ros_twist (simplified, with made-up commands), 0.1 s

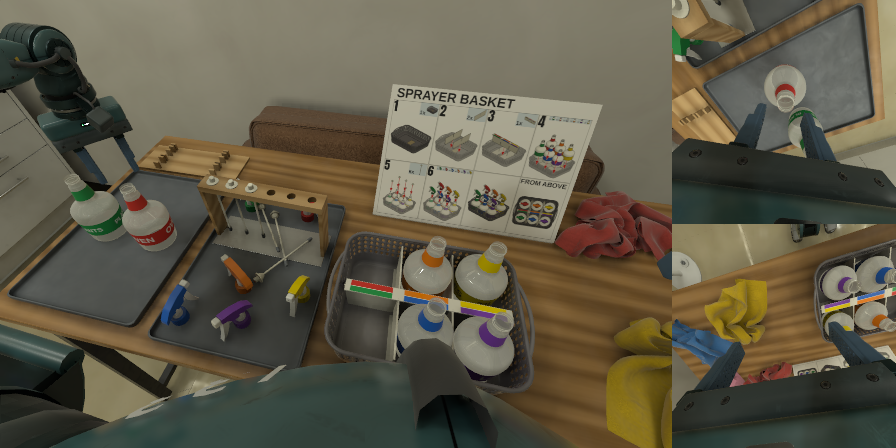R 363 -315 1119, 0 0 -100, 0 100 0, 110. L 455 538 1004, 0 0 -100, -82 58 0, 46. Base. Head 15 48. Camera 105 20 1377, 65 17 -74, 26 -97 0

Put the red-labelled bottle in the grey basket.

right_twist: {linear: {x: 0.000, y: 0.000, z: 0.000}, angular: {x: 0.00, y: 0.00, z: 0.00}}
right_gripper: {position: 0.110}
left_twist: {linear: {x: -0.005, y: -0.003, z: -0.065}, angular: {x: 0.00, y: 0.00, z: 0.00}}
left_gripper: {position: 0.046}
cmd_vel: {linear: {x: 0.000, y: 0.000}, angular: {z: 0.00}}
head: {pan: 0.00, tilt: 0.00}
